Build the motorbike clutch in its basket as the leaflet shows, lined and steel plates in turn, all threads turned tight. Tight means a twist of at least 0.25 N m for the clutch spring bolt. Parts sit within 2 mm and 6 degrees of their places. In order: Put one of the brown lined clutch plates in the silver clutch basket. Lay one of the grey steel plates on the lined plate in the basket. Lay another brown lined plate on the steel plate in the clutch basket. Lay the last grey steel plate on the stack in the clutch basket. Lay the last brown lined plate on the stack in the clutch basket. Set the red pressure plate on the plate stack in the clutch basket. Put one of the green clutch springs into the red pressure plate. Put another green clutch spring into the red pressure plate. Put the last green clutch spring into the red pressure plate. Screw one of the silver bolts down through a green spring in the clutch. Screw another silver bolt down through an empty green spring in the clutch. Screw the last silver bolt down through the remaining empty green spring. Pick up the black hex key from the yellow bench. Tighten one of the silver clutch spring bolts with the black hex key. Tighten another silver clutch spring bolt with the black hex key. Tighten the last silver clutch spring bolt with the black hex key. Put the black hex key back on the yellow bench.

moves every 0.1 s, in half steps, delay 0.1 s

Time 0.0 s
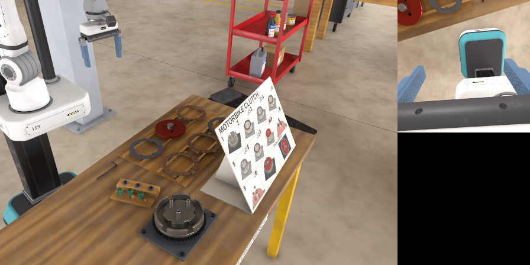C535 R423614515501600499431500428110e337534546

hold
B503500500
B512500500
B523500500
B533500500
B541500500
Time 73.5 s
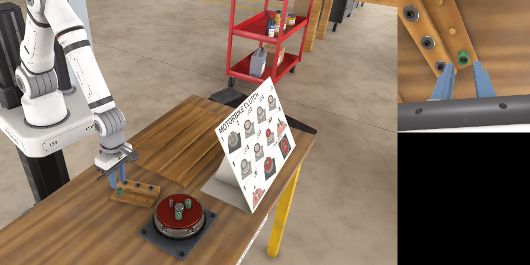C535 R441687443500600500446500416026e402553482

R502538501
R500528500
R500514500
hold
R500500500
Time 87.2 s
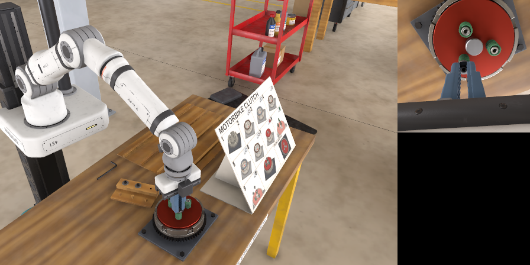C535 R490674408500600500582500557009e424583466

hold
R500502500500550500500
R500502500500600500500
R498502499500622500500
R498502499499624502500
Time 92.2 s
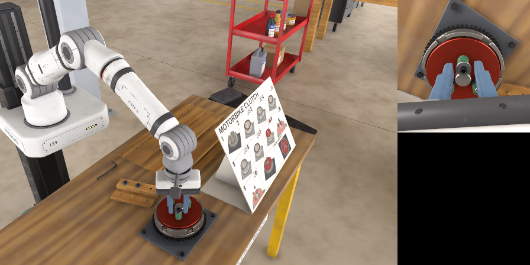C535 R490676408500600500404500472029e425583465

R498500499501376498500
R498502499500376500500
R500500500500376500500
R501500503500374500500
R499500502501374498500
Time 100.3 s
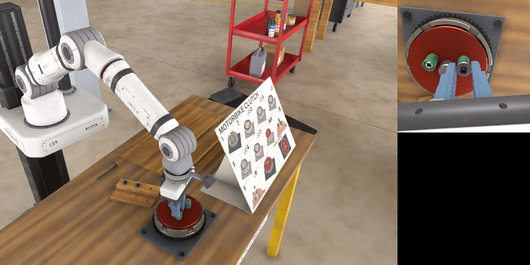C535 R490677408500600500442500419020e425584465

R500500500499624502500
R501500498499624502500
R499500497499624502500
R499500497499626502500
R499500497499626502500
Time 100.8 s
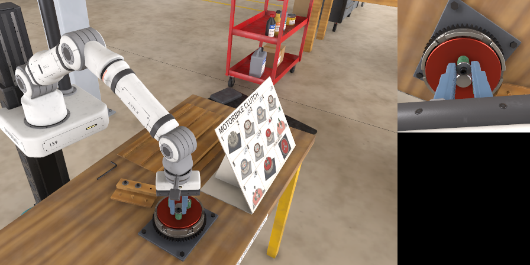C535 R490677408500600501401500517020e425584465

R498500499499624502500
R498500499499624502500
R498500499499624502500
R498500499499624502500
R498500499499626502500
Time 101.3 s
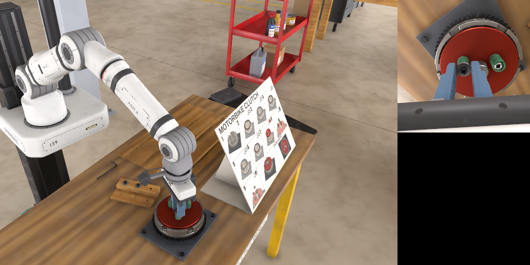C535 R490677408501600500472500596020e425584465

R498500499499626502500
R498500499499616502500
R498500499499574502500
R498500499499530502500
hold
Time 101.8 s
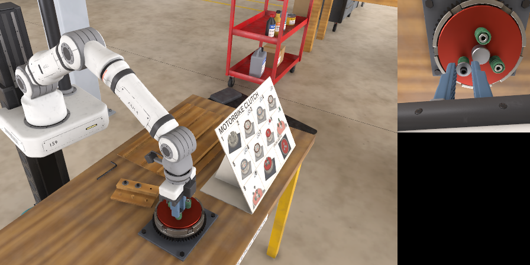C535 R490677408500600500549500587020e425584465

hold
R498500499500498500510
R498500499500498500509
hold
hold
R499498502500492500500
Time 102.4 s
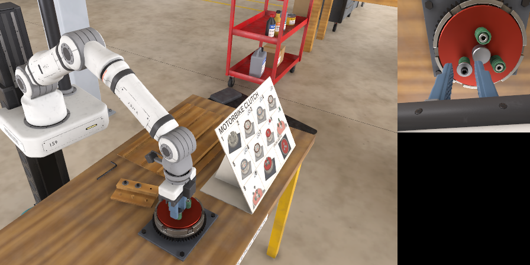C535 R490677408500600500549500587029e425584465

R499498502500450500500
R500498500500404500500
R500500500501380498500
R502500501501376498500
R499498502501376498500
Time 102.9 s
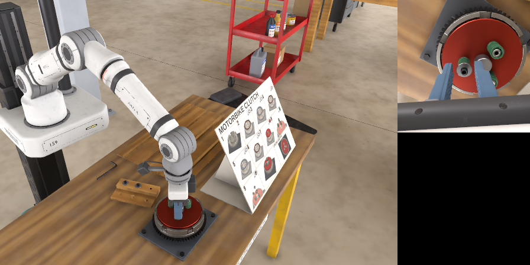C535 R490677408500600500472500596029e425584465

R500498500500376500500
R500500500500376500500
R500500500501376498500
R499500502501374498500
R498498499500374500500
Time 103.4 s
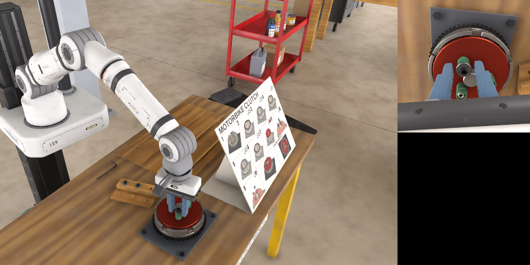C535 R490677408500600500401500516029e425584465

R500498500500376500500
R500498500501376498500
R499500502501376498500
R500500500500376500500
R500500500500376500500
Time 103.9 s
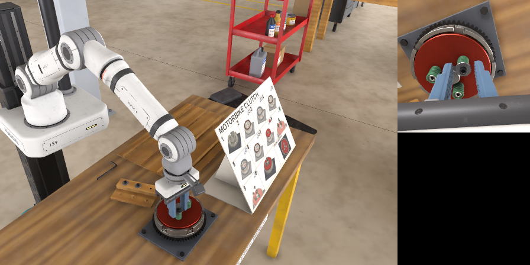C535 R490677408500600500442500418029e425584465

R500498500500376500500
R497498501501374498500
R500498500501374498500
R500500500501376498500
R500500500500376500500
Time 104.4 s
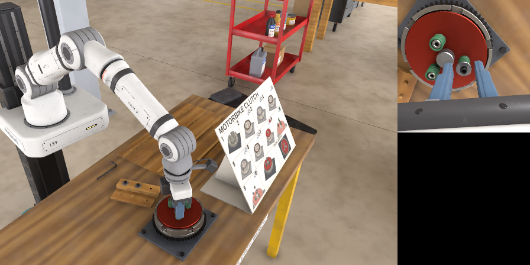C535 R490677408500600500549500413029e425584465

R500500500500376500500
R500498500501384498471
R500500500501426498500
R500500500500470500500
R499500502
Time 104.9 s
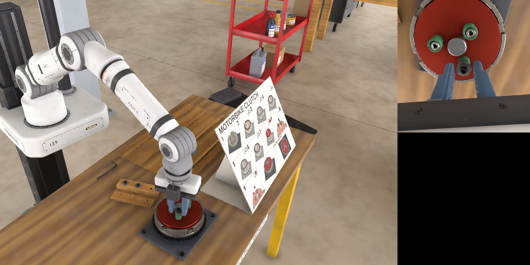C535 R490677408500600500596500473021e425584465

hold
hold
R499500502500510500500
R499500502500550500500
R499500502500596500500
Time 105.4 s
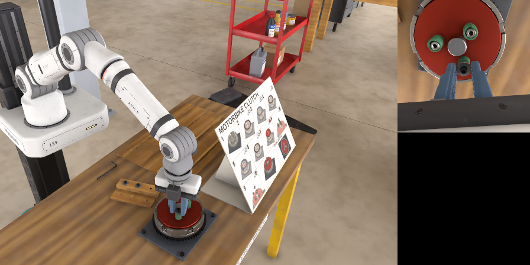C535 R490677408500600500592500460020e425584465

R499500502500620500500
R500500500499624502500
R500500500499624502500
R500500500499624502500
R500500500500624500500
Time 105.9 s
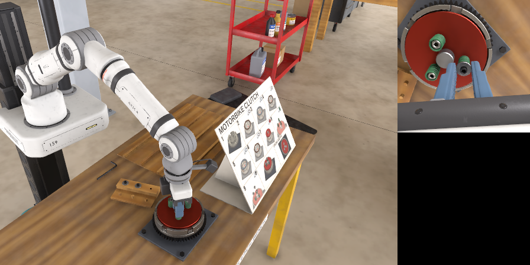C535 R490677408500600500506500400020e425584465

R500500500499624502500
R500500500499626502500
R500500500499626502500
R501500498497624501500
R501500498499624502500
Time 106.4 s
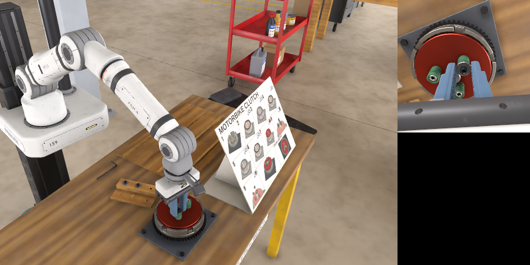C535 R490677408500600500412500452020e425584465

R499500497499624502500
R499500497499626502500
R499500497499626502500
R498500499499624502500
R498500499498624504500
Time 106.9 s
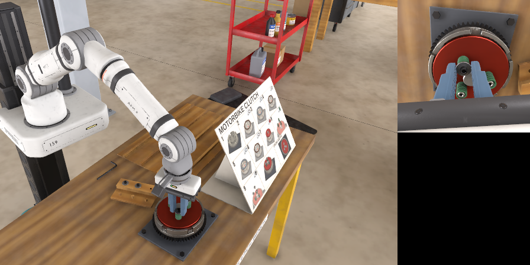C535 R490677408501600500419500558020e425584465

R498500499498624504500
R498500499499624502500
R498500499500624500500
R498500499500626500500
R498500499499618502500
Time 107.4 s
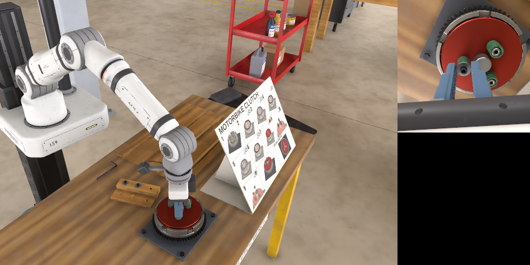C535 R490677408500600500517500599020e425584465

R498500499499576502500
hold
R497500501500504500500
hold
hold
R500498500500500500500
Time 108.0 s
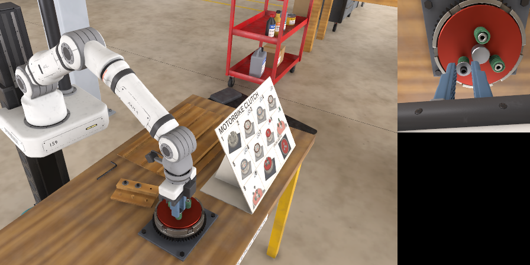C535 R490677408500600500549500587020e425584465

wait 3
R500498500500500500510
R500498500500500500509
hold
hold
R499500502500496500500
R497500501500464500500
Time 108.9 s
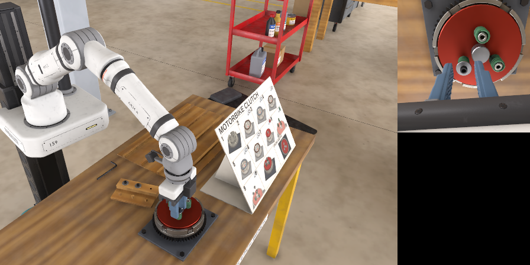C535 R490677408500600500549500587029e425584465

R497500501500422500500
R498500499500398500500
R500500500500392500500
R500500500501392498500
R500500500501392498500
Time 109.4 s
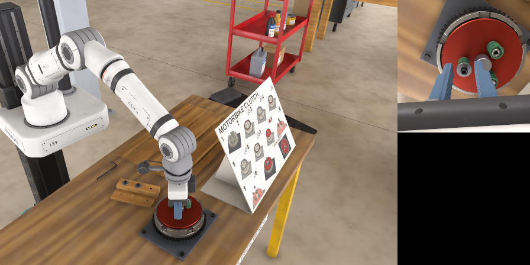C535 R490677408500600500476500597029e425584465

R500500500500392500500
R500500500500392500500
R499500502500390500500
R498498499501390498500
R500498500501392498500
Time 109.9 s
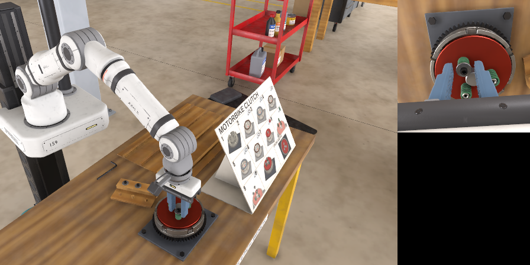C535 R490677408500600500406500534029e425584465

R500498500500392500500
R500500500500392500500
R500500500500394500471
R500500500500426500500
R499500502500468500500
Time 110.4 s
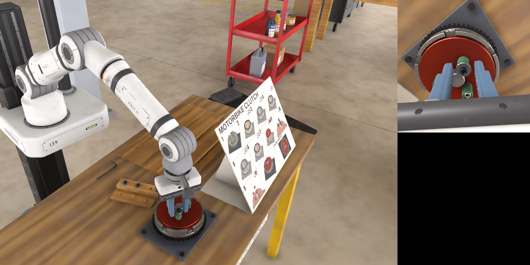C535 R490677408500600500418500443024e425584465

hold
R497500501502504501500
R497500501502536501500
R497500501500576500500
R497500501500602500500
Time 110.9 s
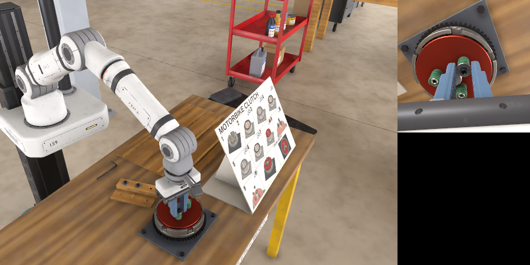C535 R490677408500600500412500452020e425584465

R497500501499610502500
R499500502499610502500
R499500502499608502500
R499500502502608501500
R499500502502608501500
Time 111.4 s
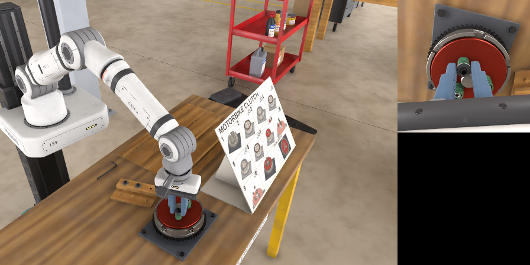C535 R490677408500600499410500544020e425584465

R500500500501610503500
R500500500499610502500
R500500500499608502500
R500500500500608500500
R500500500500610500500
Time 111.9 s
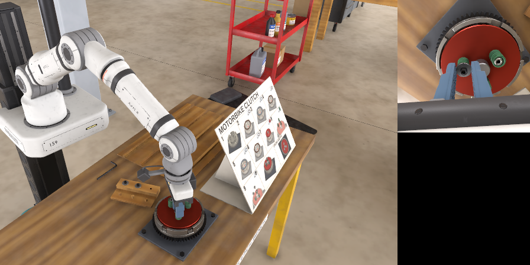C535 R490677408500600500486500599020e425584465

R500500500500608500500
R500500500499574502500
R500500500500532500500
R500500500500508500500
hold
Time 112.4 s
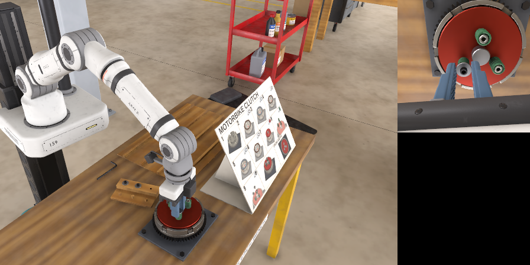C535 R490677408500600500547500589021e425584465

R500500500500500500510
R500500500500500500509
hold
hold
R500498500
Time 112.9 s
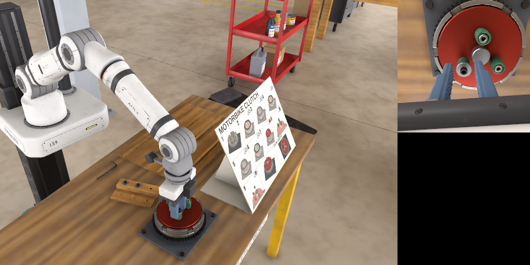C535 R490677408500600500547500588030e425584465

R497482501500496500500
R493462506500488500491
R483458519498462499500
R473472534498434499500
R465486544500416500500
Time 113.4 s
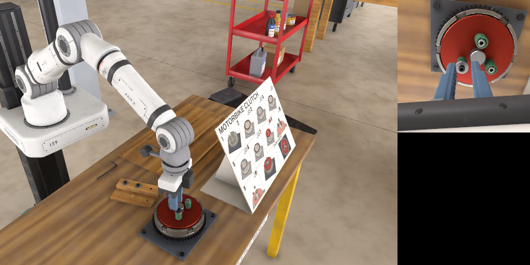C535 R487670412500600499522501597021e421577469

R461494547502410501500
R461498547503408499500
R461500547501408498500
R461498547500408500500
R461498547500408500500
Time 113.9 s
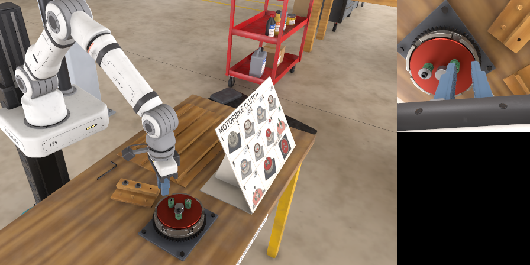C535 R477670424500600500443501582021e415565476

R462500545502408501500
R462500545502408501500
R462498545500408500500
R461498547500408500500
R461500547500406500500
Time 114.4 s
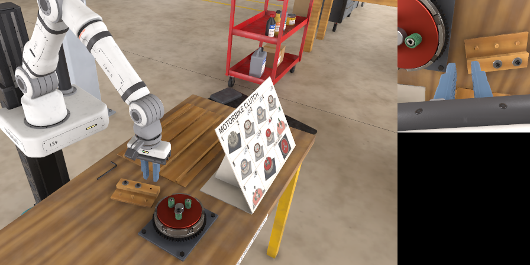C535 R467670436500600499401500514021e408556483

R461502547502406501500
R461510547502408501500
R462522545502410501500
R466548540500418500500
R471574533500430500500
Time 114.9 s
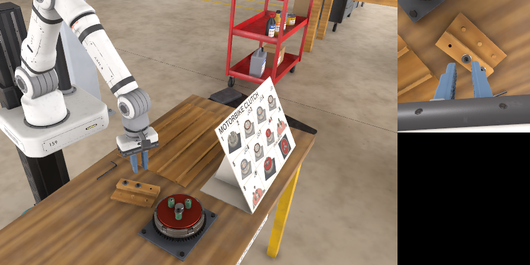C535 R457675448500600500422500437021e404551488

R482578523502454501500
R491564511502480501500
R497536501
hold
R500500500
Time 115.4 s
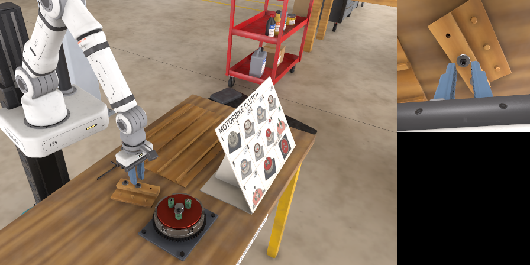C535 R455688450500600500437500422021e410556485

hold
hold
R500510500
R500522500
R500526500
R500522500
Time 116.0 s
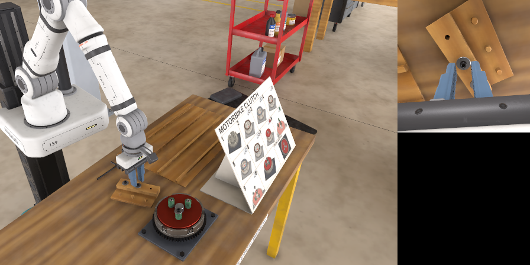C535 R455692450500600500437500423021e411558483

R499512502
hold
R500500500
R500500500500500500480
hold
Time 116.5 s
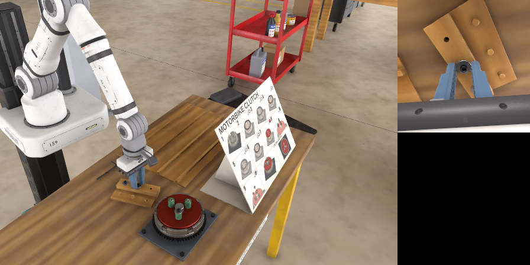C535 R455694451500600500437500423019e412559483

hold
hold
hold
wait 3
R500474500
R501444498500496500500
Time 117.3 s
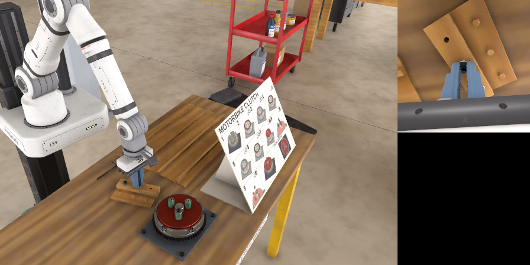C535 R455694451499600500437500423008e412558483

R504410495500488500500
R513392490500474500500
R528400479501448498500
R538424470501422498500
R545458464500410500500
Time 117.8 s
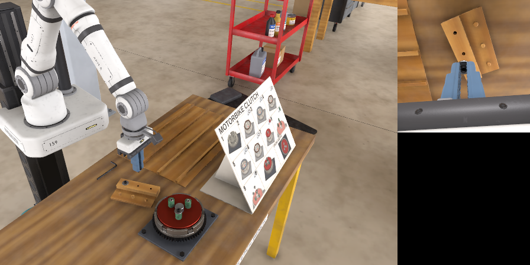C535 R459670448501600500460500408008e403550490

R548484463500406500500
R547498465500404500500
R548500463501404498500
R548500463501406498500
R545500464499406497500
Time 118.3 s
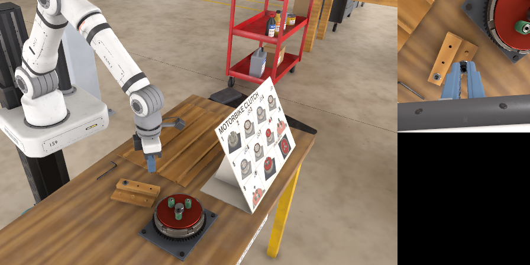C535 R471666438500600501543501410008e410557484

R545500464499404497500
R547500465498404499500
R548500463500406500500
R548500463501406498500
R546500463501406498500
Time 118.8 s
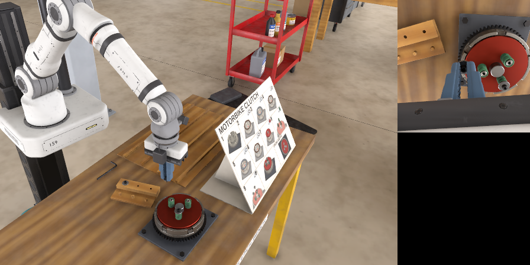C535 R483666429499600500596501474008e418566478

R545502464499406497500
R546506467501408498500
R542508467501414498500
R532518474501434498500
R519524484498456499500
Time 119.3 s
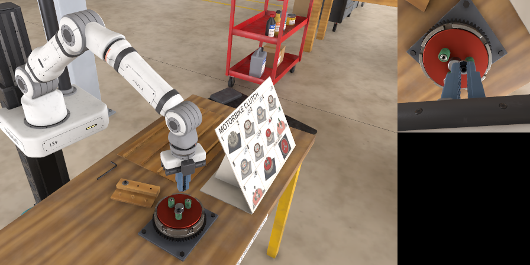C535 R494668419500600500586500551008e426578472

R509520493498478499500
R503512499
R500506500
hold
hold
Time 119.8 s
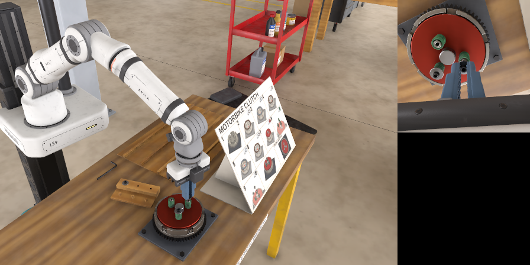C535 R496672418500600500578500563008e427581471

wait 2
R500500500
R500504500
R500508500
R500510500
R500512500
R500512500
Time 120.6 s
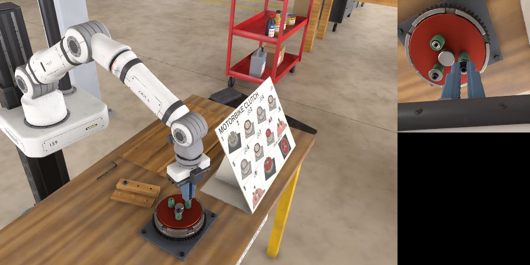C535 R496674418500600500578500563008e427581471

hold
hold
hold
R499502497500508500500
R499502497500550500500
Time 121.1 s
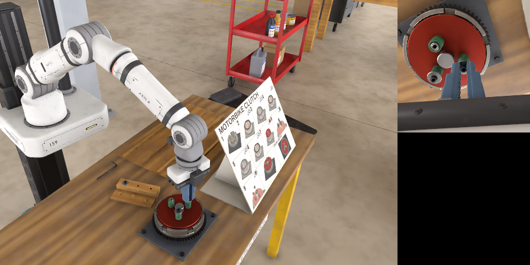C535 R496675418500600500579500561008e428582471

R499502497499594502500
R499502497499620502500
R499502497499626502500
R501502498499626502500
R501502498499624502500
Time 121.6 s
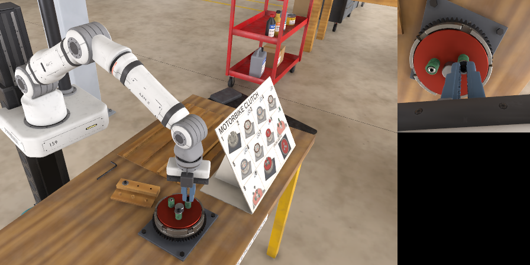C535 R496675418500600500595500468008e428582470

R501502498499626502500
R501502498497626501500
R501502498499626502500
R501502498499626502500
R501502498499626502500
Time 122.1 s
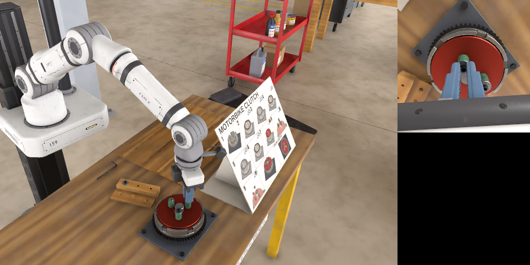C535 R496675418500600500512500401008e428582471

R501502498497626501500
R501502498498626499500
R501502498500624500500
R501502498500624500500
R501502498499626502500
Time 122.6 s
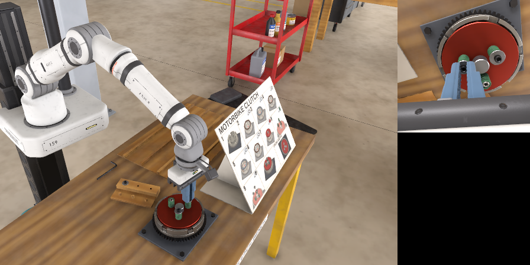C535 R496675418500600500416500445008e428582471

R501502498499626502500
R499502497499626502500
R501502498497626501500
R499502497497626501500
R499502497497626501500
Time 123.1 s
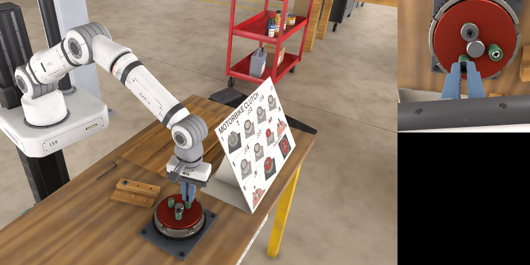C535 R496675418500600500415500552008e428582471

R499502497500626500500
R499502497500626500500
R499502497499626502500
R499502497499626502500
R499502497499618502500
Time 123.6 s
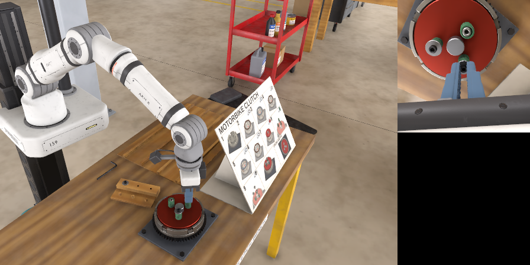C535 R496675418500600500510500599008e428582470

R499502497499576502500
R499502497499530502500
hold
hold
R500500500500500500500
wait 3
